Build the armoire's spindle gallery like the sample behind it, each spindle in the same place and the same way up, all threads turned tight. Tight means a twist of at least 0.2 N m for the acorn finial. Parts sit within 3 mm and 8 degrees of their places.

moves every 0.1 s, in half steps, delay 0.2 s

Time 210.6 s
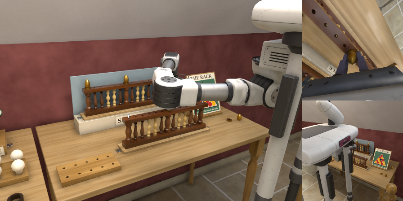C521 R522615527499600500494500400026e513565438

R504500501500630500500
R504500499500630500500
R502500498498602500500e498512502
R502500498498554500500
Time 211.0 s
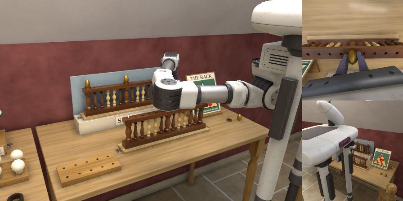C521 R522615528500600501418500442026e513566438

hold
R502500498500502500500
hold
R502500498500500500510
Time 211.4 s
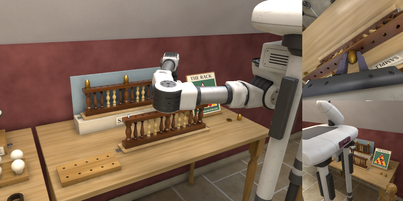C521 R522615528500600500401500485026e513568438

R502500498500500500509
hold
hold
hold
hold
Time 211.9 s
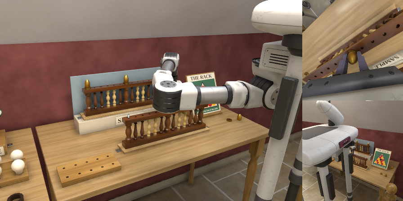C521 R523615528500600501401500486034e513568438

R500500500500492500500
R500500500500456500500
R500500500500418500500
R500500500500394500500
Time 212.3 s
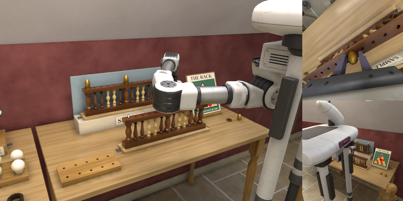C521 R523615527500600501401500484035e513568438

R500500500500390500500
R500500500500388498500
R500500500500388498500
R500500500500388500500
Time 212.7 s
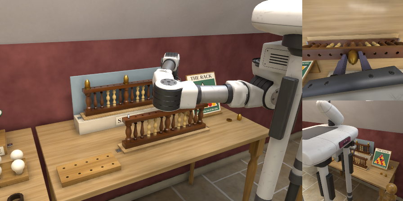C521 R523615527499600501431500428035e513566438

R500500500500390500500
R500500500500390500500
R500500500500390500500
R500500500500388500500e500498500
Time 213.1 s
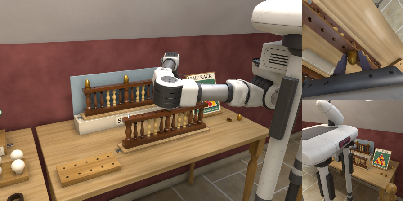C521 R523615527500600500501500400035e513564437

R500500500500396500500
R500500500500432500500
R500500500500472500500
hold
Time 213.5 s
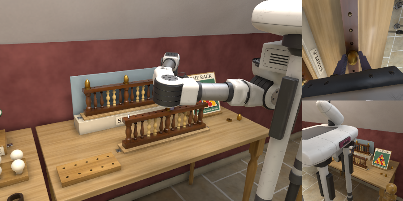C521 R523615527500600500570500428035e513563437

R500500500500500500465
hold
hold
hold
hold
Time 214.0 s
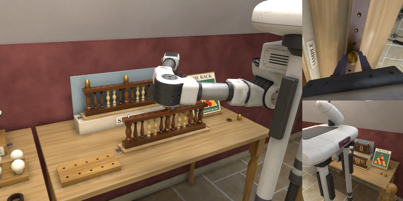C521 R523615527500600500578500437035e513563438

hold
R502500500500508500500
R502500500500542500500
R502500500500582500500
R500500500500606500500
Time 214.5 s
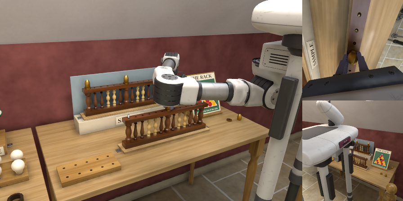C521 R523615528499600500577501436026e513563438

R500500500500612500500
R500500500500612500500
R502500500500612500500
R502500500500612500500e499514504
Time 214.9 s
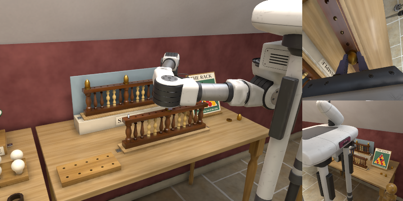C521 R523615528500600501523501403026e513564437

R502500500500612500500
R502500500500612500500
R502500500500612500500
R502500500500610500500
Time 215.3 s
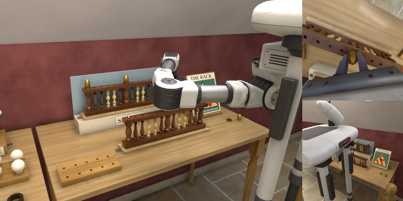C521 R523615527500600501449500414026e513566437

R500500502500604500500
R502500502500570500500
R502500502500532500500
hold
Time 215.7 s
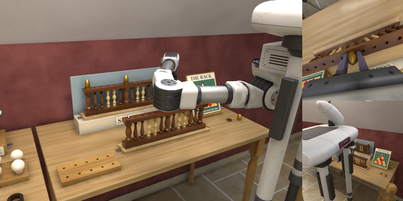C521 R523615527500600500404500472027e513567438

hold
R502500502500520500500
R502500502500536500500
R502500502500532500500e498510500
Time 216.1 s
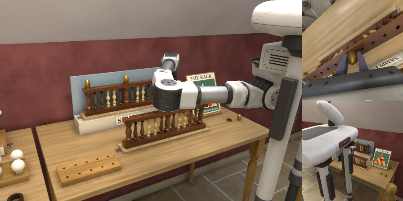C521 R523615527500600500401500485026e513567438

hold
hold
hold
R502500500500502500510
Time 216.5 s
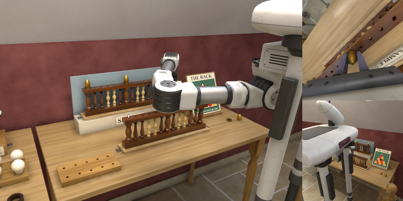C521 R522615527500600500400500503027e513568438

R502500500500502500509
hold
hold
R500500500500492500500
R500500500500450500500
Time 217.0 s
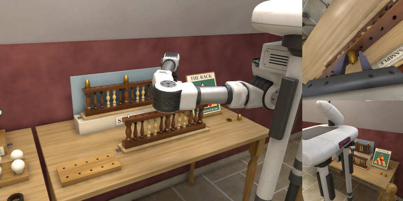C521 R523615528499600500400499504037e513568438

R500500500500406500500
R500500500500380500500
R500500500502376500500
R500500500502374500500
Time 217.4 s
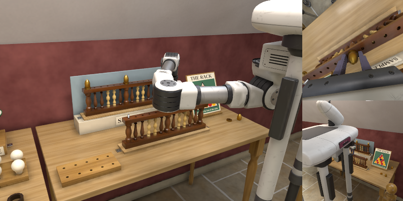C521 R523615528499600500404499472035e513567438

R500500500500374498500
R500500500500374498500
R500500500500374500500e500496500
R500500500500374500500
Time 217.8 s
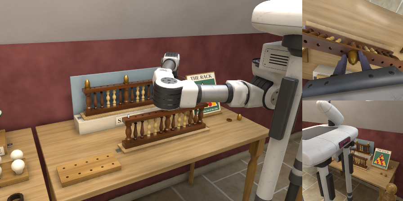C521 R523615527500600500459500409035e513565438

R500500500500382500465
R500500500500424500500
R500500500500468500500
hold
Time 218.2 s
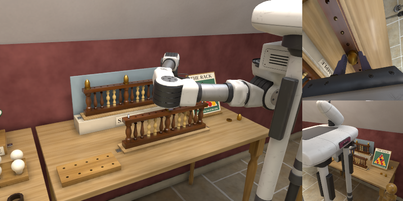C521 R523615528500600500542500409035e513564438

hold
hold
R500500498500508500500
R500500498500546500500
